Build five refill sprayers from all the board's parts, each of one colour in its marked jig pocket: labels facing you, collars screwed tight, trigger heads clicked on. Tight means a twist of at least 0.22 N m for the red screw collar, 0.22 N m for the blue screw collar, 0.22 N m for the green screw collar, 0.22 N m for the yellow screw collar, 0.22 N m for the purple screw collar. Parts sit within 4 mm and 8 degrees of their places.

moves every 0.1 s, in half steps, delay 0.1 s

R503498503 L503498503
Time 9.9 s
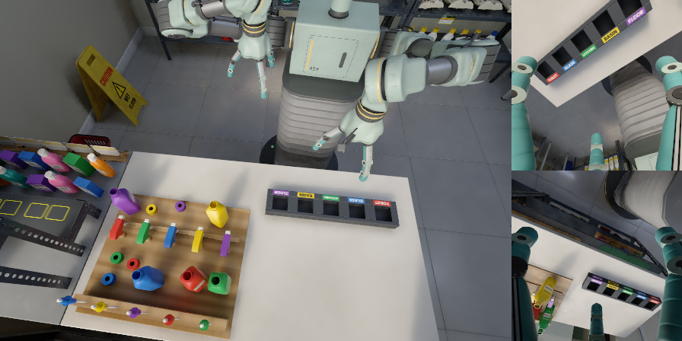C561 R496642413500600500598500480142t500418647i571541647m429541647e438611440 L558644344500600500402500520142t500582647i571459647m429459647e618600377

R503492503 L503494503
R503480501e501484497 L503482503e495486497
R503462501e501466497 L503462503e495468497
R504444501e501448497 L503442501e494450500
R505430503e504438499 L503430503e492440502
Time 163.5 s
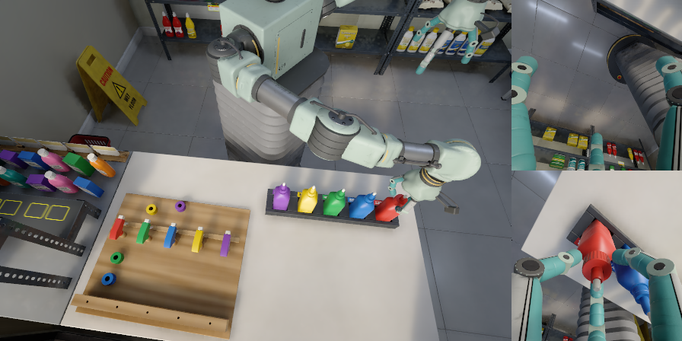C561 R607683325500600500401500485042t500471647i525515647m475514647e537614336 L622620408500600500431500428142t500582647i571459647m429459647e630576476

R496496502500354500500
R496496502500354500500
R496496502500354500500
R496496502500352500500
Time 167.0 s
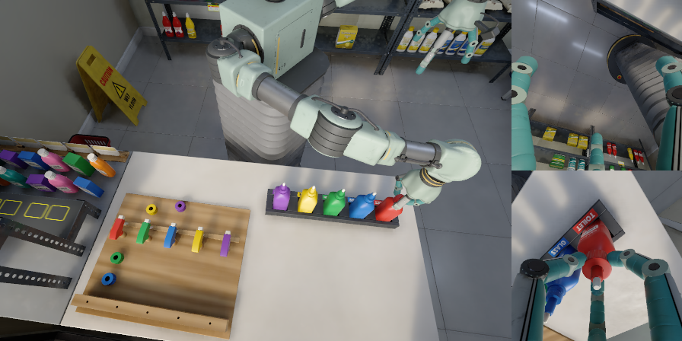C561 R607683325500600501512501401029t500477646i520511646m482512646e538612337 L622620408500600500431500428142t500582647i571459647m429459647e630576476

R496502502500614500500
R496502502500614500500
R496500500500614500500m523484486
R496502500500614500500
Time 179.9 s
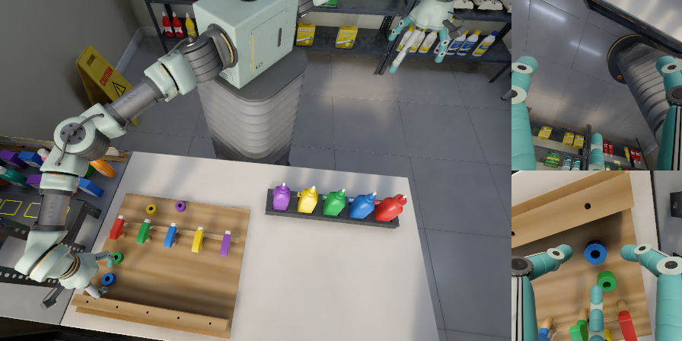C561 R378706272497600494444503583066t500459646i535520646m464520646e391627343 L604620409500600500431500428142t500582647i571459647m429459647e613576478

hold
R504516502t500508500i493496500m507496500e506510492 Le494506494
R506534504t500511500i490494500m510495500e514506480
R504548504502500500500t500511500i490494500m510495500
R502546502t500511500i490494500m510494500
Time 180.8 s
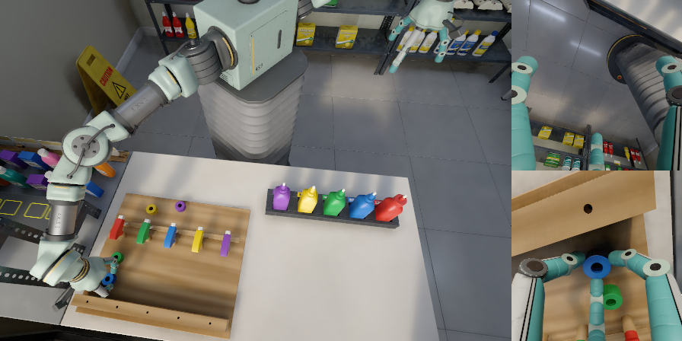C561 R379716272497600496444502583033t500476646i521512646m478512646e397627337 L604620409500600500431500428142t500582647i571459647m429459647e612577477

R500500506t500509497i490494496m510494496
Rt500511496i486492494m514492494
R502498504
hold
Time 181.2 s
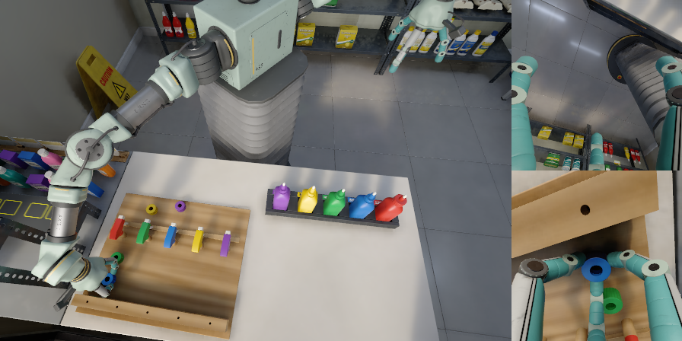C561 R378717272497600495445502583030t500477646i519511646m480511645e398627336 L604620409500600500431500428142t500582647i571459647m429459647e612577477

Rt500512495i486492493m514492493
Rt500513495i484491492m516490492
Rt500515494i482489491m518489491
hold
Rt500514494
Ri482489490
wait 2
R508476506500498500500
R512454506500496500500
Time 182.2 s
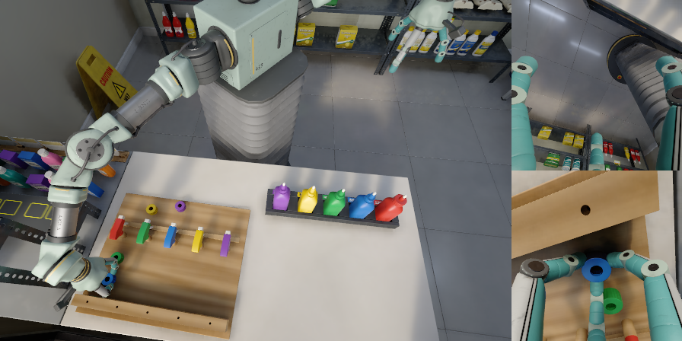C561 R379717272497600495444502583029t500478646i519511646m480511645e398627336 L604620409500600500431500428142t500582647i571459647m429459647e612577477

R522434506500494498500t500512495i486491493m514491493
R558428509500480500500t500509496i489492494m511493495
R604426511498462500500t500511495i486491493m514491493
R644430514498446502500t500513494i484490492m516490492
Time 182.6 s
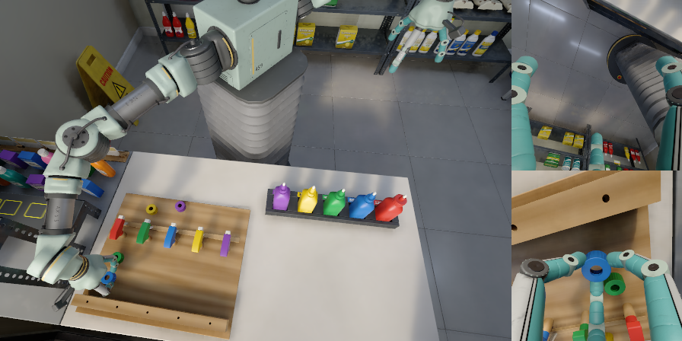C561 R384708272498600496439502579029t500477646i519511646m480511646e392627341 L604619409500600500431500428142t500582647i571459647m429459647e612577477

R664436514498440502500t500515494i482490491m517489491
R674442514500436502500
R676446515500436500500
R676448515502434500500t500513494i485490492m516491492
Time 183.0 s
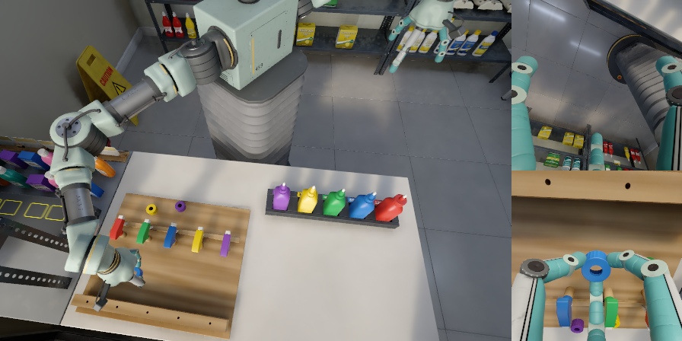C561 R411698274499600494416502555029t500477646i518511646m480511645e389626344 L604620409500600500431500428142t500582647i571459647m429459647e612577477

R676448517502434498500t500512495i487491493m514492493
R676450521502434500500t500510496i489492495m512493495
R678452525500434500500
R676454530500434500500 L500498504
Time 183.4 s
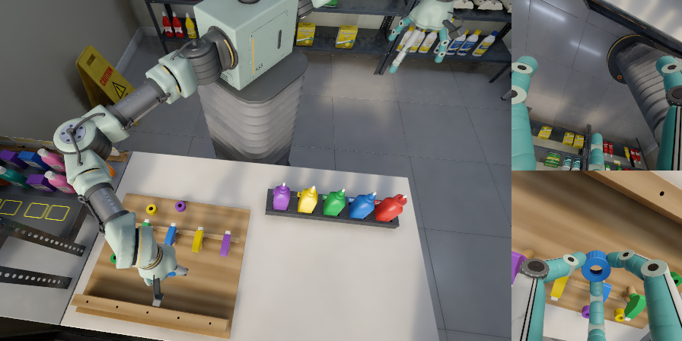C561 R439690276501600494402502521029t500477646i519511646m480511646e396623337 L604620409500600500431500428142t500582647i571459647m429459647e612577477

R676456536500434498500
R675460542502432498500e593474441
R675462546500432500500e605470439
R673464548500432500500e615464442
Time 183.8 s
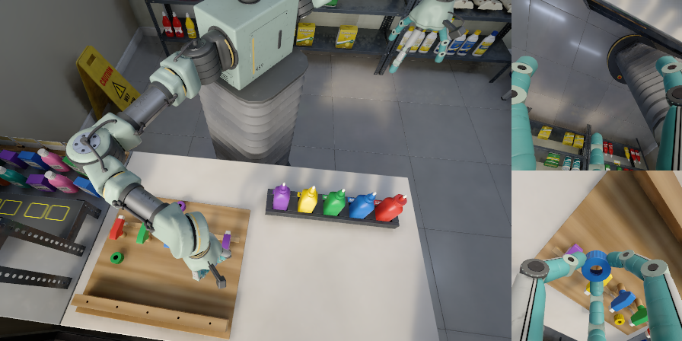C561 R468684282503600495401502483029t500477646i519511646m480511646e408620328 L604620409500600500431500428142t500582647i571459647m429459647e612577477

R673464552500432500500e619470448
R671466556500432500500e625472454
R671468560500432500500e635470460
R671470564500434500500e644474466
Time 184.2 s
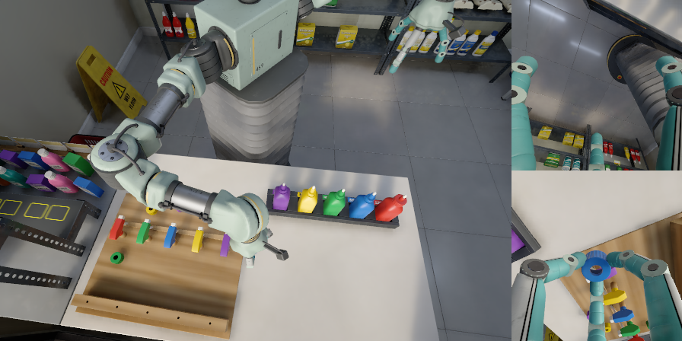C561 R497679289504600496415501447029t500477646i519511646m480511646e426615319 L604620409500600500431500428142t500582647i571459647m429459647e612577477

R669472564500434498500e648472476
R669472568502432498500e656480484
R669474568502432498500e658478496
R669474572500432500500e666482506
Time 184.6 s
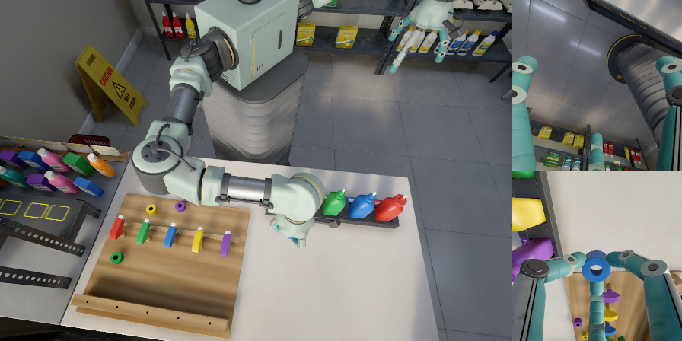C561 R525675299505600499441502419029t500477646i519511646m480511646e449610315 L604620409500600500431500428142t500582647i571459647m429459647e612577477

R667478574500432500500
R667478576500432500500
R665478576500434498500
R659480576500436498500
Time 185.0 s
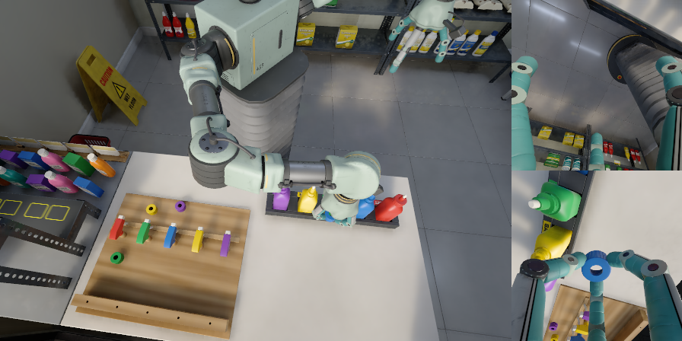C561 R552671311504600501476502403029t500477646i519511646m480511646e476607316 L604620409500600500431500428142t500582647i571459647m429459647e612576477

R649482572500440498500
R625484564500448498500t500511495i487491493m512491494
R597486549500460498500t500510496i488492494m511492495
R558490531500474498500
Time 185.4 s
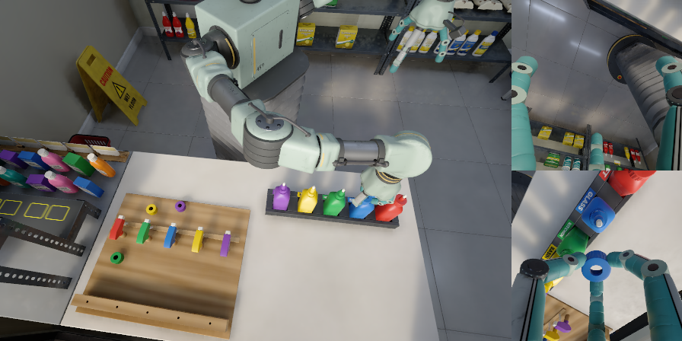C561 R576669322504600503509502400029t500477646i519511646m480511646e501605326 L604620409500600500431500428142t500582647i571459647m429459647e612576478

R526494514
hold
hold
hold
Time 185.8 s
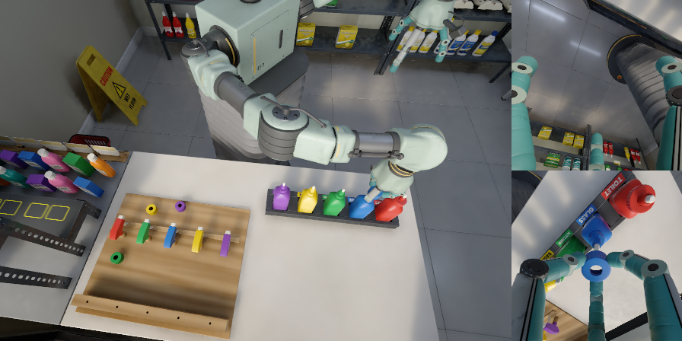C561 R582668325504600503517502401029t500477646i519511646m480511646e509605331 L604620409500600500431500428142t500582647i571459647m429459647e612576478

hold
R506504508496480502500
R514510514494462506500
R518522518494454506500
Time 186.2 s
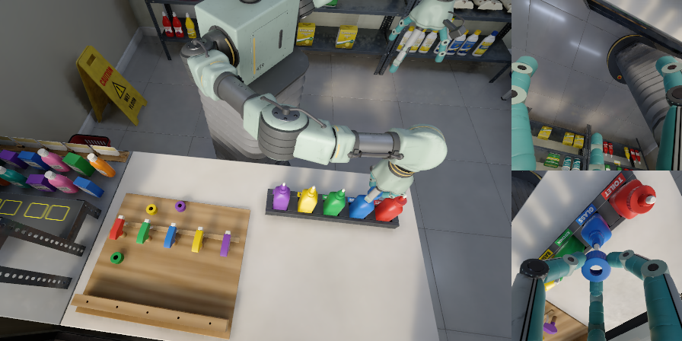C561 R582669325504600502522502402029t500477646i519511646m480511646e509605331 L604620409500600500431500428142t500582647i571459647m429459647e612576478

R514534514494460506500
R506542510496474504500
R500546504
R496540500
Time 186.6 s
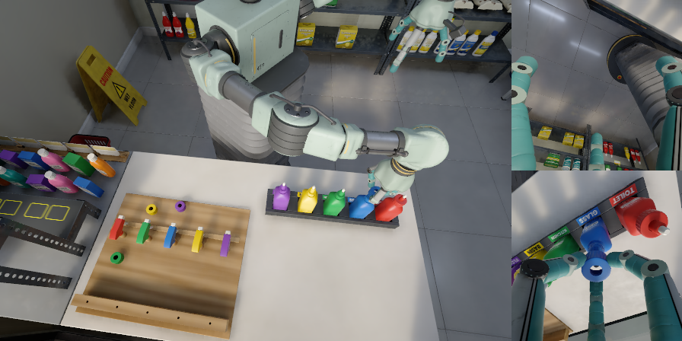C561 R585674327500600500542500409029t500477646i519511646m480511646e514607334 L604620410500600500431500428142t500582647i571459647m429459647e612576478

R496532500
R496520500
hold
Rt500511495i488491494m513492494
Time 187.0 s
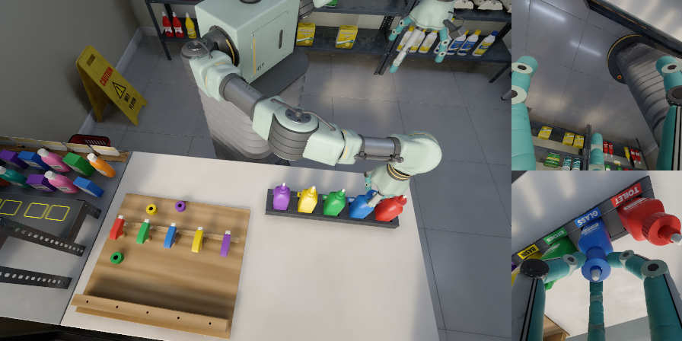C561 R585680327500600500543500409029t500477646i519511646m480511646e515611334 L604620409500600500431500428142t500582647i571459647m429459647e612576478

hold
R496500502t500513495i487490493m515491493
Rt500514494i485489491m517489491
R496502502500502500500t500519491i479486487m522486487
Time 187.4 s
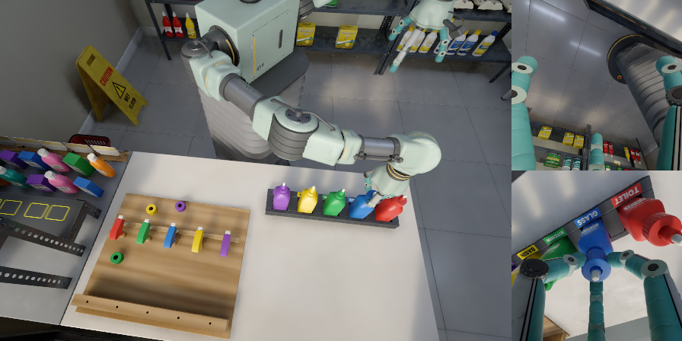C561 R585680327500600499542500409029t500477646i519511646m480511646e515611334 L604620409500600500431500428142t500582647i571459647m429459647e612576478

R496506502500506500500t500520490i478485486m523486486
R496506502500516500500m523486486
R496506502500530500500
R496504500500552500500
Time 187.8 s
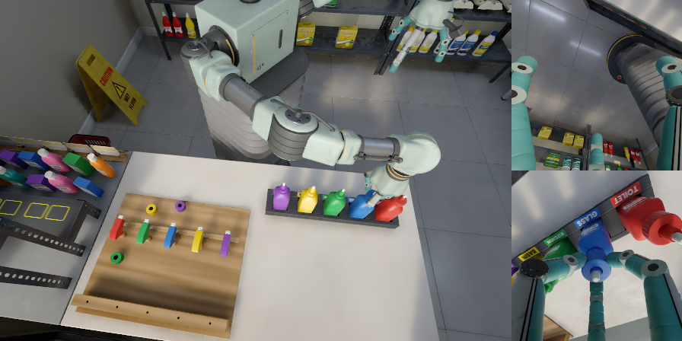C561 R585680327500600500538500408028t500478645i519510645m480511646e515611334 L604620409500600500431500428142t500582647i571459647m429459647e612576478

R496502500500578500500
R496502500500600500500
R498498502498610498500t500517492i480487488m521486488
R496496502498614498500t500519491i478485486m523485486
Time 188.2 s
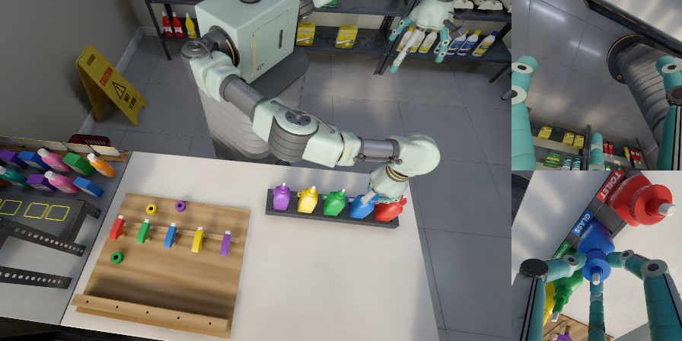C561 R585681327499600500496500400028t500478645i519510645m480511646e515612334 L604620409500600500431500428142t500582647i571459647m429459647e612577477

R496498502498614498500
R496498502500616498500
R496502502500616500500
R496502500500616500500
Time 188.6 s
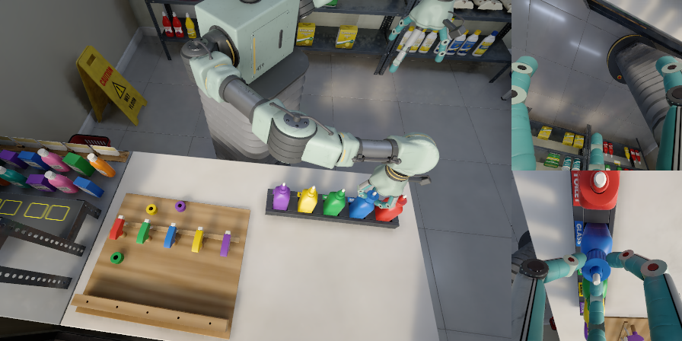C561 R585681327500600499437500423028t500478645i519510645m480511646e515613334 L604620409500600500431500428142t500582647i571459647m429459647e612576478

R496502502500616500500
R496502502500616498500
R496502502500616498500t500517492i480487489m520486488
R496502502500616500500t500519491i477486487m523485486
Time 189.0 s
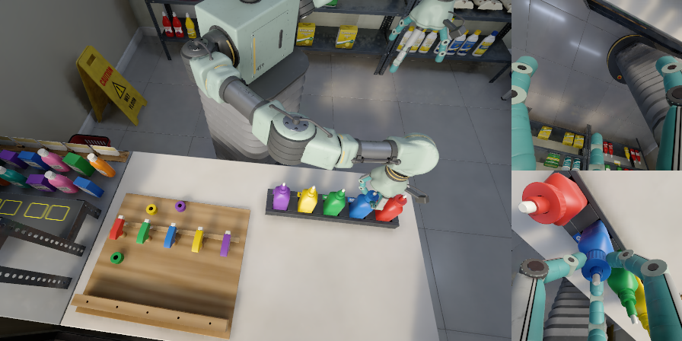C561 R585681327500600499403500477028t500478645i519510645m480511646e515614334 L604620409500600500431500428142t500582647i571459647m429459647e612576478

R496500502500616500500
R498502500500616500500
R498502502500614500500
R498502500500614500500
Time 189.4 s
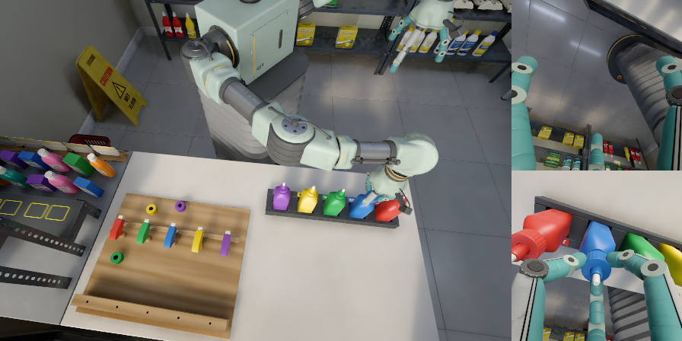C561 R585681327500600499409500541028t500478645i519510645m480511646e514616333 L604620409500600500431500428142t500582647i571459647m429459647e612576478

R496500502500616500500
R496500502500616498500
R498502502500616498500
R498502502500616498500
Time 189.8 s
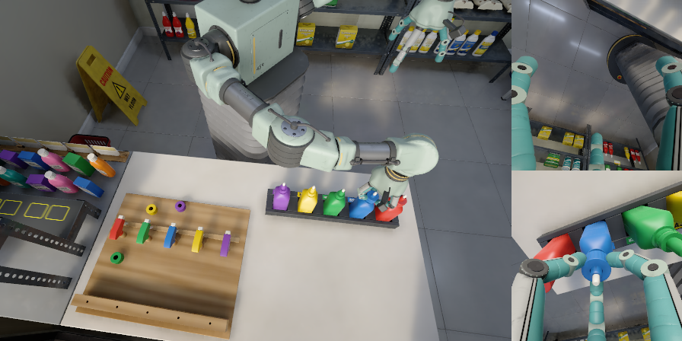C561 R585681327500600499452500588028t500478645i519510645m480511646e514617333 L604620409500600500431500428142t500582647i571459647m429459647e612576478

R498500500500616500500
R498500500500616500500
R498502500500616500500
R498502502500616498500
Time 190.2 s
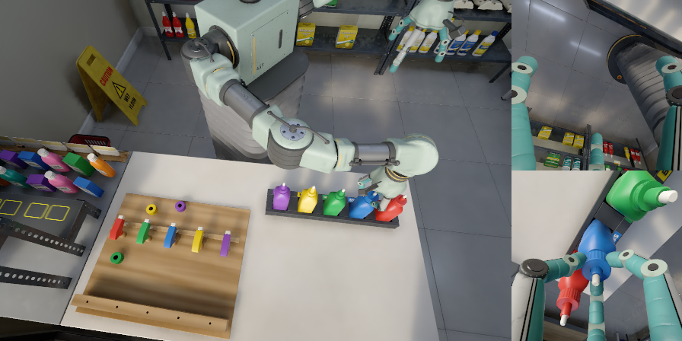C561 R585681327500600500515500599028t500478645i519510645m481511646e515619333 L604620409500600500431500428142t500582647i571459647m429459647e612576478

R498502502498614498500
R496502502498614498500
R496502500500616500500m522484486
R496502500500616498500
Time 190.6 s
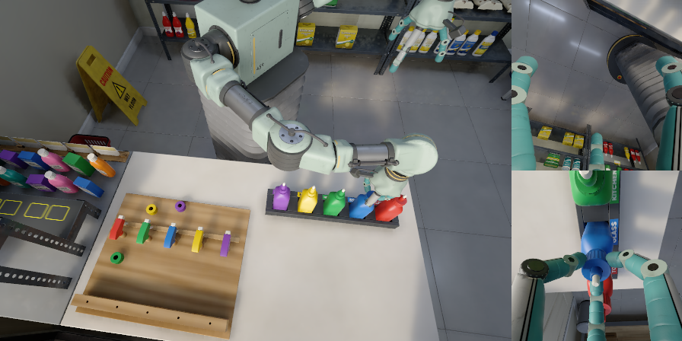C561 R585682327500600499571501570028t500478645i519510645m481511646e514621333 L604620409500600500431500428142t500582647i571459647m429459647e612576478

R498502500500616498500
R498502500498616498500
R498502500500616500500
R496502500500610500500
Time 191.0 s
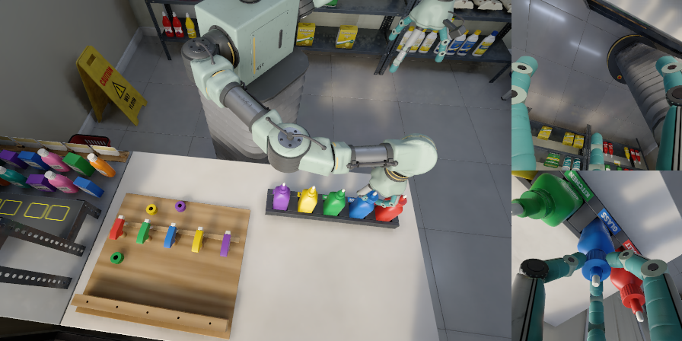C561 R585682327500600500599500512028t500478645i519510645m480511646e514623333 L604620409500600500431500428142t500582647i571459647m429459647e612576478

R498502500500580500500
hold
hold
R496502500
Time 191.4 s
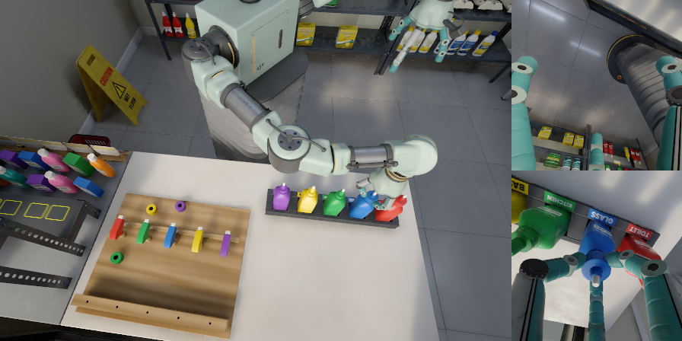C561 R585682327500600500595500470028t500478645i519510645m480511646e515625333 L604620409500600500431500428142t500582647i571459647m429459647e612576478

hold
hold
R496498500500500500500
hold
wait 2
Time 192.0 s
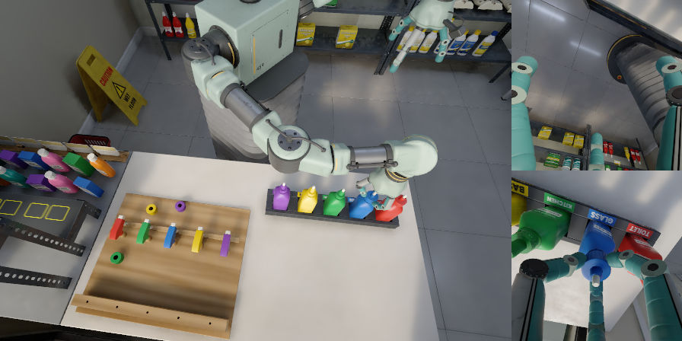C561 R585682327500600500595501469028t500478645i519510645m480511646e515625333 L604620409500600500431500428142t500582647i571459647m429459647e612576478

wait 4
R496500500500498500500t500514494i484490492m517488491
R496502500498492500500t500504499i495497498m505496498
R496502500498482500500t500499500i501500500m499500500
R498502500498464500500t500498500i502501500m498501500
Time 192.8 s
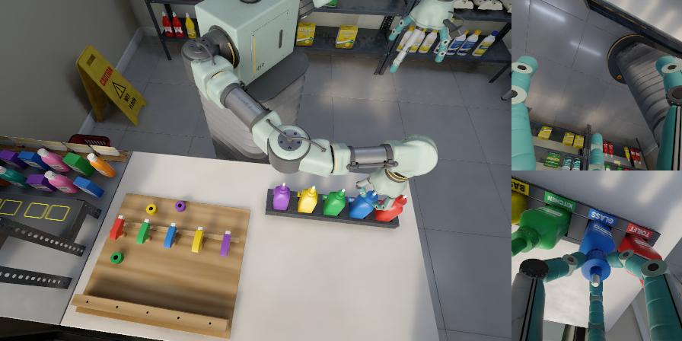C561 R585682327500600500596500471030t500476646i519511646m480511646e515625333 L604620410500600500431500428142t500582647i571459647m429459647e612576478

R498502500500430500500t500497500i503501500m498502500
R498500500500392500500
R496496502500366500500
R496494502500354500500
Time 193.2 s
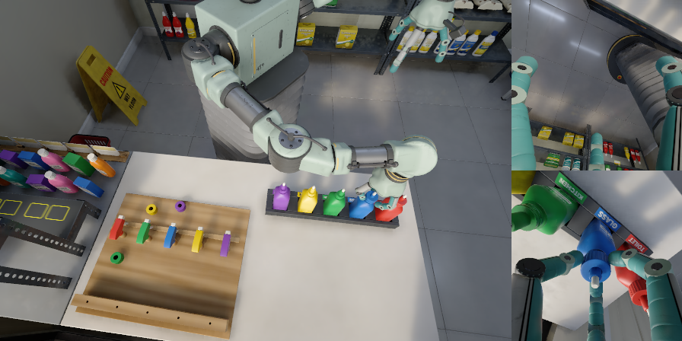C561 R585683327499600500599501512036t500473646i522512646m477512646e515624333 L604620409500600500431500428142t500582647i571459647m429459647e612576478

R494494502500352500500t500501500
R496496502500350500500
R496496500500350500500
R496498502500350500500
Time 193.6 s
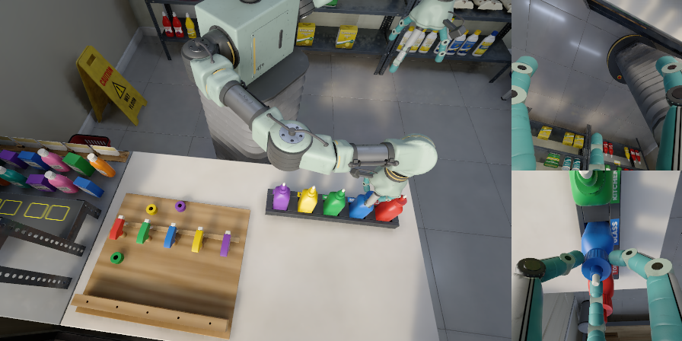C561 R585682327500600499558501582036t500474646i522512646m477513646e514621333 L604620409500600500431500428142t500582647i571459647m429459647e612576478

R496496500500350500500
R496496502500352500500
R496496500500352502500
R496496502500350500500i501501500m499501500
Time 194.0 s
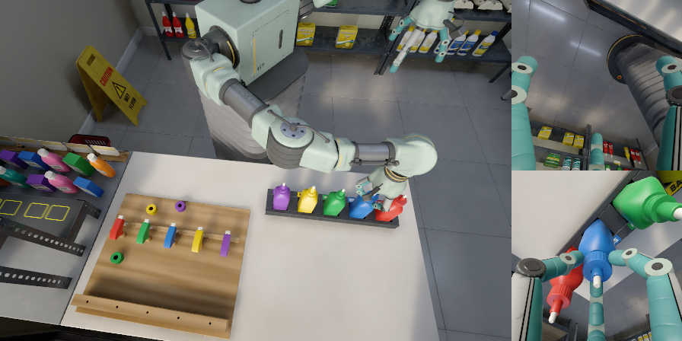C561 R585682327500600499478501598036t500474646i522512646m477513646e514618333 L604620409500600500431500428142t500582647i571459647m429459647e612576478

R496496502500350500500
R496498502500350500500t500499500
R496498500500350500500i501501500
R496496500500350500500t500498500m499501500
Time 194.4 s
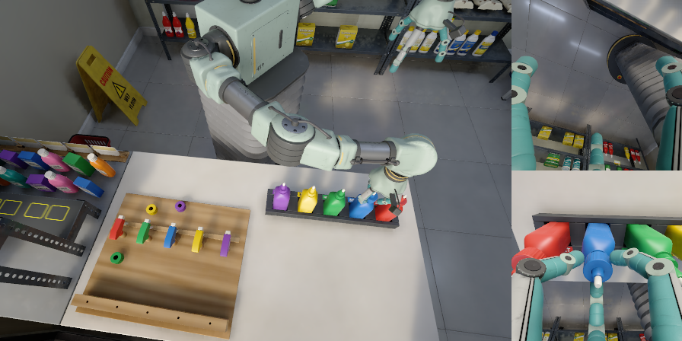C561 R585682327500600499413501549038t500474646i523513646m476513646e514615333 L604620409500600500431500428142t500582647i571459647m429459647e612576478

R496496500500350500500i501501500
R496496502500350502500t500498501i501501501
R496496502498350500500
R496496502500350500500
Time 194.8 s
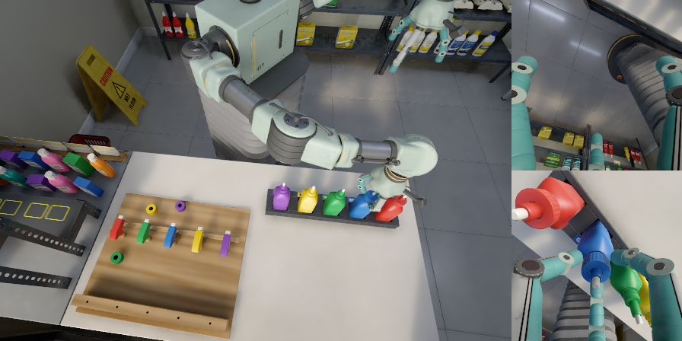C561 R585682327500600500406500467041t500471646i524514646m475514646e514613334 L604620409500600500431500428142t500582647i571459647m429459647e612576478

R496496500500350500500
R496498500500350500500
R496498502500350500500
R496498502500350500500
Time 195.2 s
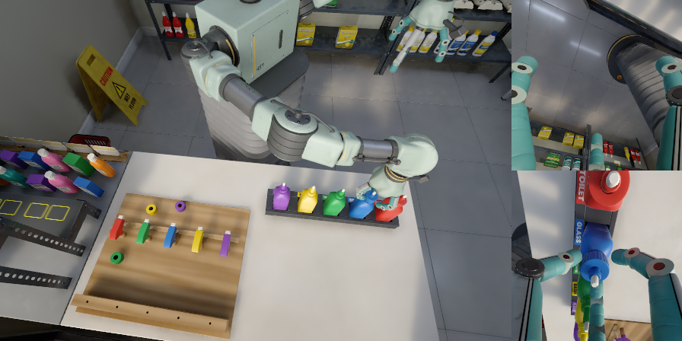C561 R585682327500600500462500408042t500471647i525514647m475514646e515611334 L604620409500600500431500428142t500582647i571459647m429459647e612576478

R496496502500350500500
R496496500500358500500
R496496500498398500500
hold
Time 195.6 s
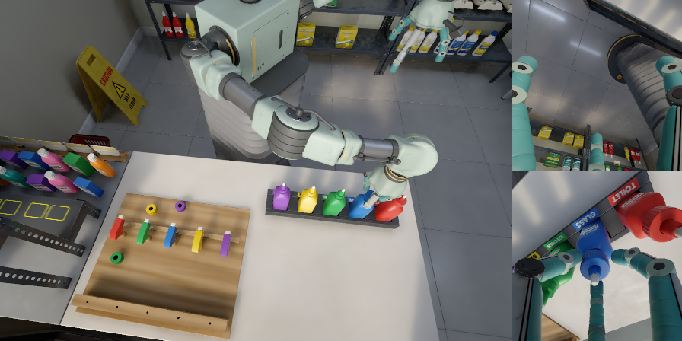C561 R585682327500600500542500409042t500471647i525514647m475514646e515610334 L604620409500600500431500428142t500582647i571459647m429459647e612576478

R496498502500478500500
R496498502500494500500
hold
hold
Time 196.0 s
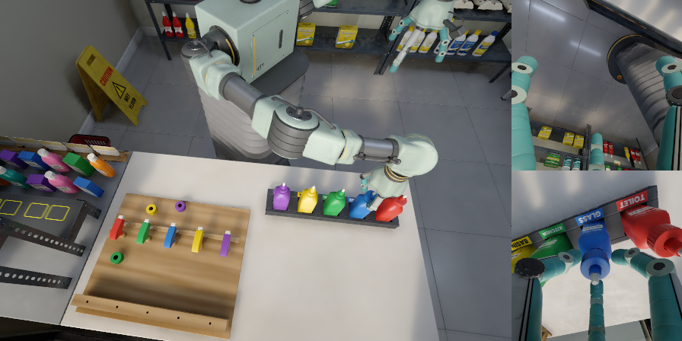C561 R585682327500600499556499417042t500471647i525514647m475514646e515609334 L604620409500600500431500428142t500582647i571459647m429459647e612576478

R496498500500502500500t500506500i495497500m504498500
R496496500500504500500
R496496500500508500500t500506500
R496498502500510500500t500501500i496498500m504498501
R496500502500510500500t500505498i494496497m505497498
